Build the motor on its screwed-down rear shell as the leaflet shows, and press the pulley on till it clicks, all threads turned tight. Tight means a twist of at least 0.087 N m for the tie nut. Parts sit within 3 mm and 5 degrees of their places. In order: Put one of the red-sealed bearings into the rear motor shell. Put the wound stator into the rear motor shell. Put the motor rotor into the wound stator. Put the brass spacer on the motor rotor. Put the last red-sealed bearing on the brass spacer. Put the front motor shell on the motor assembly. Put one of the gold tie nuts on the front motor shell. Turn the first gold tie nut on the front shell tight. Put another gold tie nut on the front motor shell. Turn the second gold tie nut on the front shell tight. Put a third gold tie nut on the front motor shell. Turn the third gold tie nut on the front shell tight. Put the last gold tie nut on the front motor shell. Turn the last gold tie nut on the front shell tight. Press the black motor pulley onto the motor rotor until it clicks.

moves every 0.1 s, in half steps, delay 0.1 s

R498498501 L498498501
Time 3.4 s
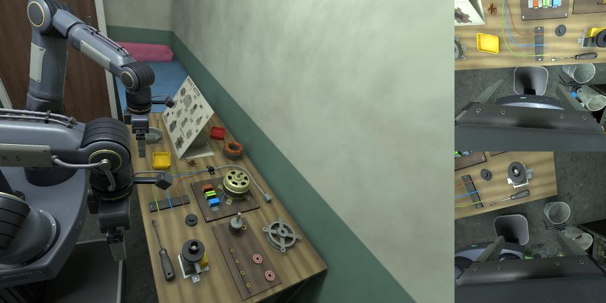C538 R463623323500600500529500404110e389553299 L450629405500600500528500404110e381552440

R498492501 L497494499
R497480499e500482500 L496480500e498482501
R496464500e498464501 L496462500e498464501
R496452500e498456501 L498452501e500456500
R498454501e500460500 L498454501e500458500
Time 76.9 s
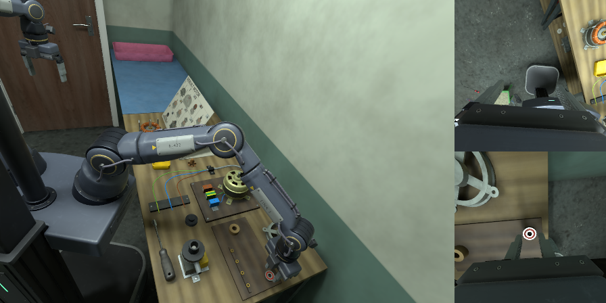C538 R569689338500600500541500409035e515592378 L343616473500600500600500491110e310540403

hold
R498498501500500500509
hold
hold
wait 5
R499510498
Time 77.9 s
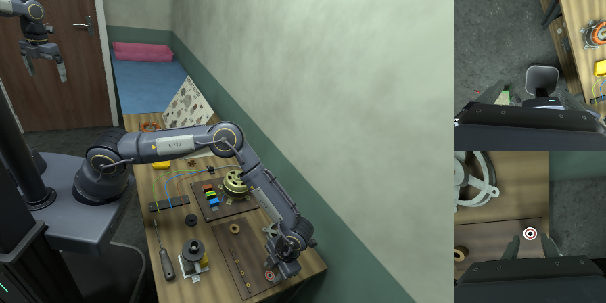C538 R569689338500600500541500409044e514591378 L343616473500600500600500491110e310540403

R499524498
R499528498
R497524499
R497514499
hold
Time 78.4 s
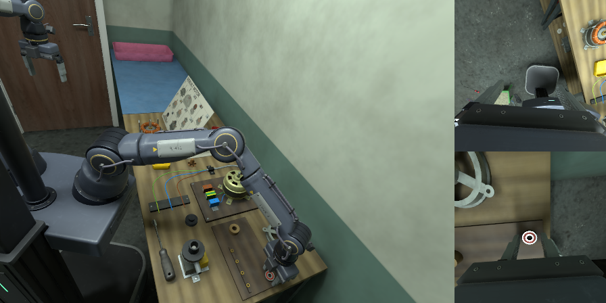C538 R569694338500600500541500409044e516595378 L343616473500600500600500491110e310540403

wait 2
R498498501500500500460
R498498501500500500460
R497498499500500500460
R497498499500500500460
hold
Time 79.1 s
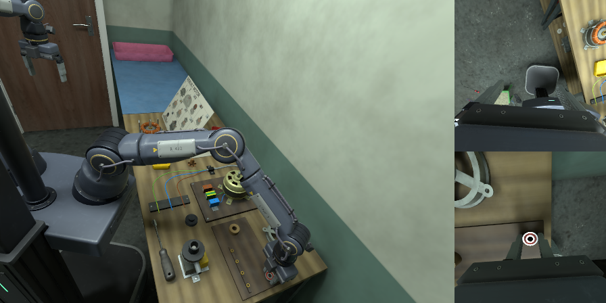C538 R569695338500600500541500409031e516595378 L343616473500600500600500491110e310540403

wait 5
R499476498
R499450498
R497424502
R491412509e480448518
R477412524e472436532
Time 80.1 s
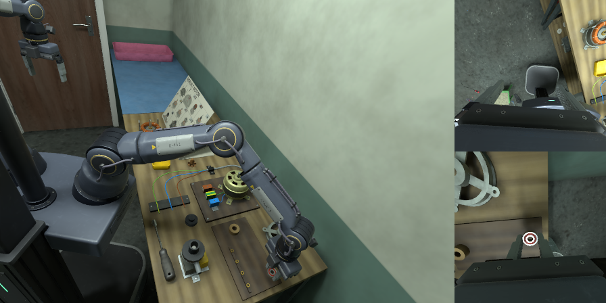C538 R569686338500600500541500409030e514589379 L343616473500600500600500491110e310540403

R462422542
R448436559
R441452570
R435464576
R432470579
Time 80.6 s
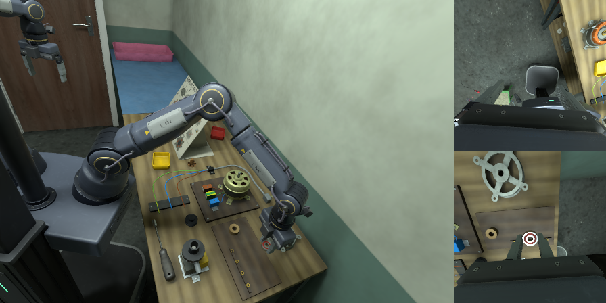C538 R558667351500600500541500409030e502569389 L342616473500600500600500491110e310540403

R431476582
R432482579
R430486580
R430488580
R431492582
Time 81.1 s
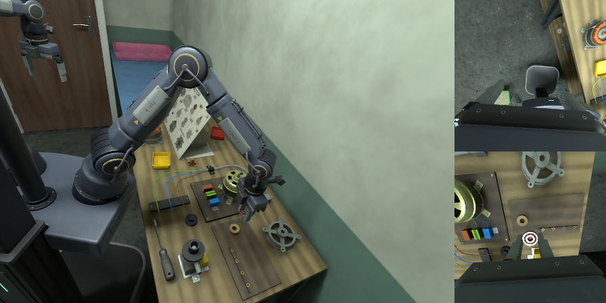C538 R540661373500600500541500409030e484552394 L343616473500600500600500491110e310540403

R431494582
R430496580500500500500
R432496579
R431496582500502500500
R433498581
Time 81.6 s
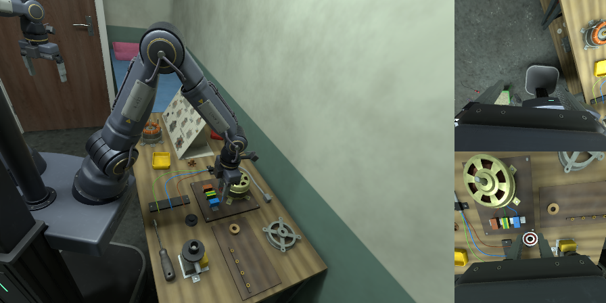C538 R521660396500600500542500409030e469543388 L342616473500600500600500491110e310540403

R431498582
R430498580
R430498580
R429500583
R433500581500500500500
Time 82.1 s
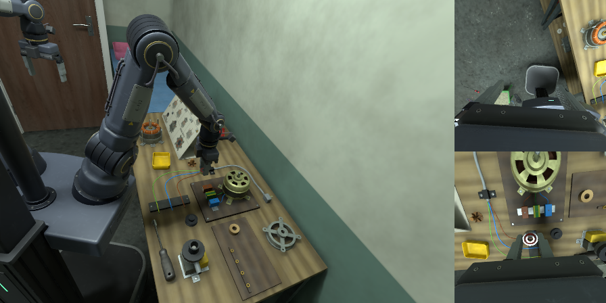C538 R502660419500600500541500409030e465541384 L342616473500600500600500491110e310540403

R431498582
R429498583
R433498581
R431498582
R431498582
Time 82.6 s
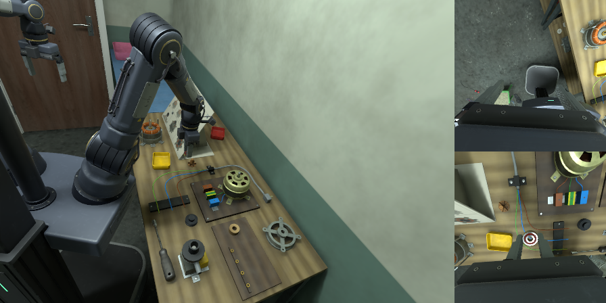C538 R483660442500600499541499409030e465542394 L342616473500600500600500491110e310540403

R429500583
R432500579
R430498580
R431498582
R433498581
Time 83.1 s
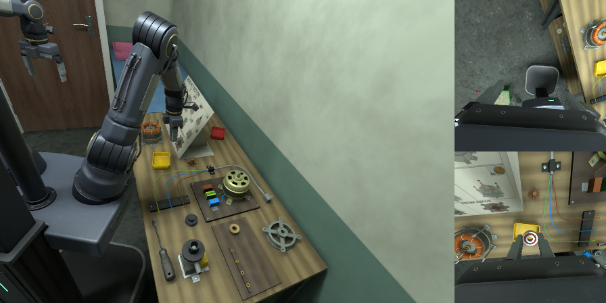C538 R464660465500600499541499409030e460545411 L342616473500600500600500491110e310540403

R433498581
R431498582
R431500582
R434500578
R432502579
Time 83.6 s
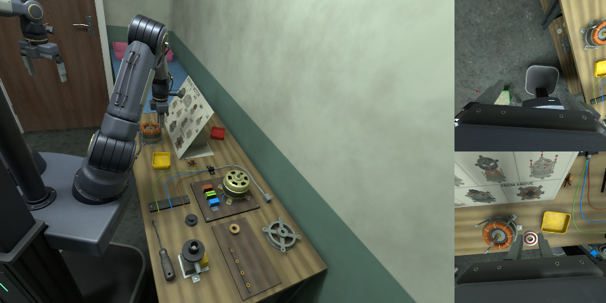C538 R445660488500600499541499409030e450550429 L342616473500600500600500491110e310540403

R436508575
R447514564
R463522544
R480526522
R493516508
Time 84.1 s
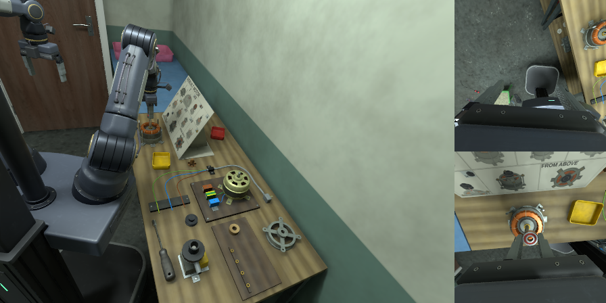C538 R429663506500600499541499409030e440560443 L342616473500600500600500491110e310540403

hold
hold
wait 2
R503500496
hold
R503498496
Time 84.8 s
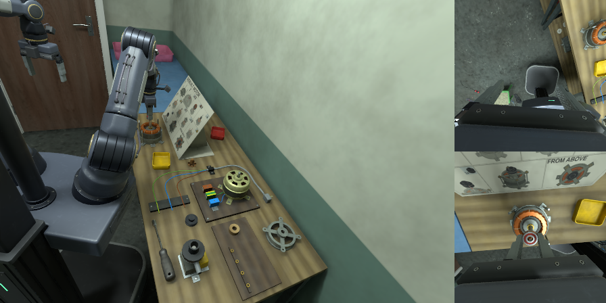C538 R429666507500600500541500409030e439562444 L342616473500600500600500491110e310540403

hold
hold
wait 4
R502504499
R502510499
R500518500
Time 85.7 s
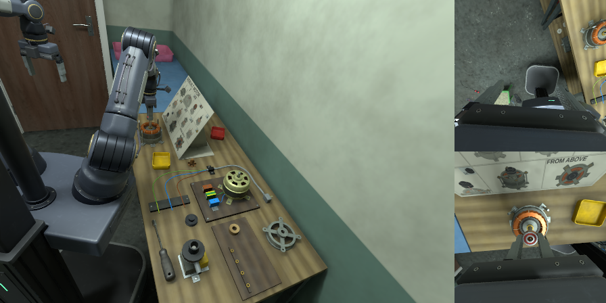C538 R429667507500600500541500409030e439562444 L342616473500600500600500491110e310540403

R499526498
R501538497
R501544497
R502538499
R499530498
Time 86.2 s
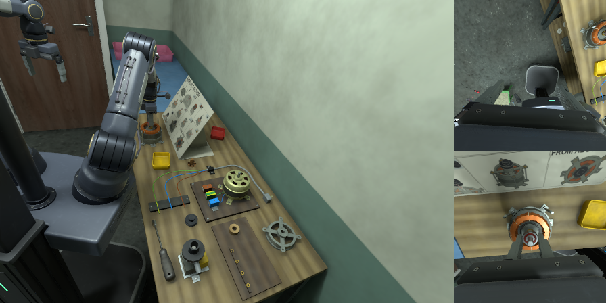C538 R429676507500600499541499409030e439566448 L342616473500600500600500491110e310540403

R499524498
R499522498
R501522497
R501522497500500500500
hold
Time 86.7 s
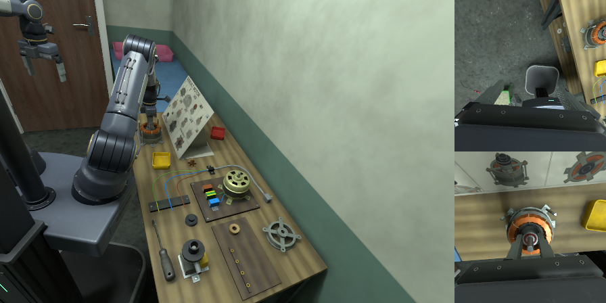C538 R429679507500600500541500409031e438568450 L342616473500600500600500491110e310540403

hold
R501508497500500500511
R501500497
hold
hold
R501498497
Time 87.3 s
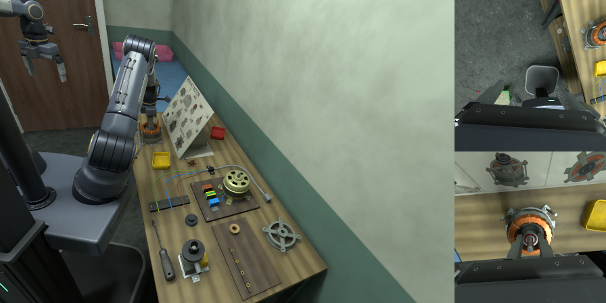C538 R429679508500600500541500409034e438568450 L342616473500600500600500491110e310540403

hold
hold
hold
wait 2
R499492498
R499484498
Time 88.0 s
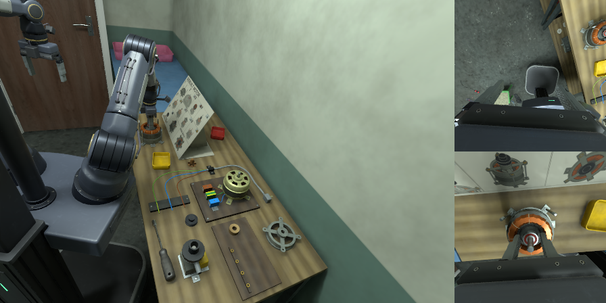C538 R429679507500600500541500409042e438568450 L342616473500600500600500491110e310540403

R501480497
R501482497
hold
R500496500
R502498499
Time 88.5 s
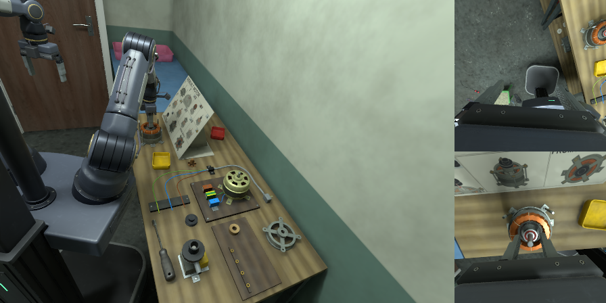C538 R429675507500600500541500409042e438566448 L342616473500600500600500491110e310540403

hold
R501498497500500500473
hold
hold
hold
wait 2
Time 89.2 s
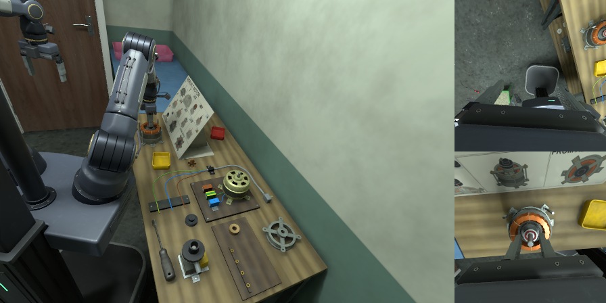C538 R429675507500600500541500409029e438566448 L342616473500600500600500491110e310540403

hold
hold
R501500497
R501510497
R501520497
R501524497
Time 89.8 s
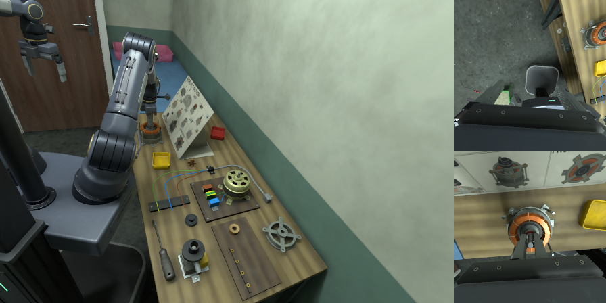C538 R429677507500600500541500409015e438567449 L342616473500600500600500491110e310540403

R501526497
R501528497
hold
hold
hold
R501506497500500500540
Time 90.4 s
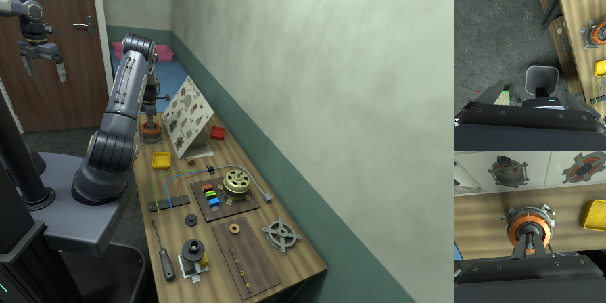C538 R429677507500600500541500409015e438567449 L342616472500600500600500491110e310540403

R501480497500500500540
R501446497500500500540
R504420491500500500540
R523432476500500500537
R545454461
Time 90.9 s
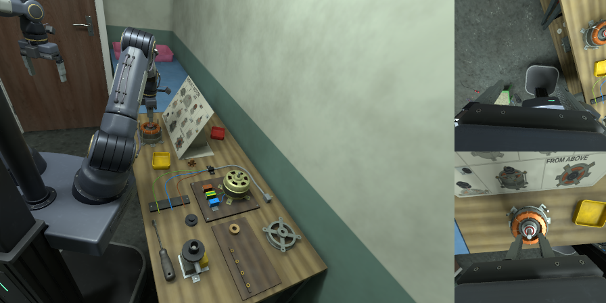C538 R430666506500600500541500409040e439562445 L342616473500600500600500491110e310540403

R567476447
R579488436500498500500
R585496430500496500500
R584498428
R585500427500496500500
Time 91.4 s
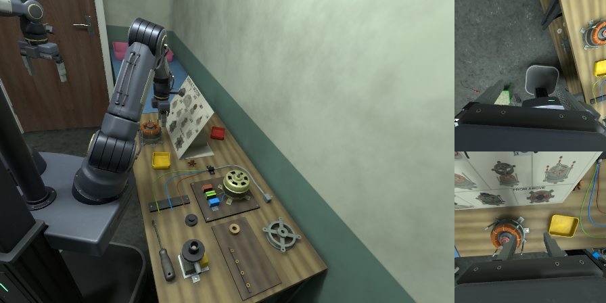C538 R449661491500600500543500410056e450553432 L342616473500600500600500491110e310540403

R585498427
R585498427498496501500
R586498429
R583500431499496498500
R582500429499496498500
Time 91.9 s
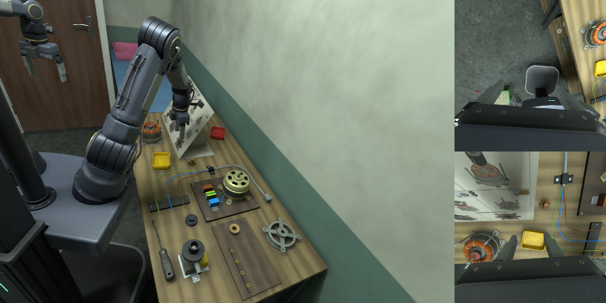C538 R473661471500600500546500411056e462548418 L342616473500600500600500491110e310540403

R584498428500496500500
R585498427500496500500
R583500431500496500500
R585500427500496500500
R584498428500496500500
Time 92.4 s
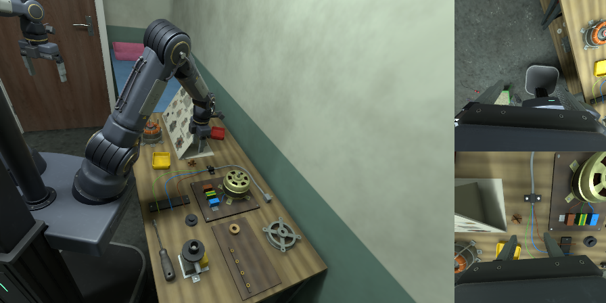C538 R496661452500600500549501413056e469546406 L342616473500600500600500491110e310540403

R584498428499496498500
R583498431499496498500
R584500428500496500500
R585500427500496500500
R584500428500496500500
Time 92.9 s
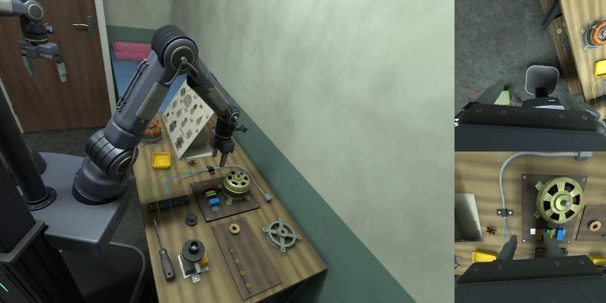C538 R520661433500600500552501415056e474547400 L342616473500600500600500491110e310540403

R580498430500496500500
R582498429499496498500
R585498427499496498500
R584498428500494500500
R582500429
